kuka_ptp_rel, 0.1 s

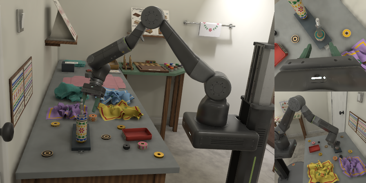R joints 14 56 67 40 57 78, 664 -83 101, 23 49 -84, 91 -42 0, 62. Torso joints 482. Base. Camera 530 1231 592, -8 -96 -28, -100 6 8

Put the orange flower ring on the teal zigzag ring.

PTP_REL {A1 1.23, A2 1.53, A3 -2.92, A4 -1.76, A5 4.85, A6 -4.78}
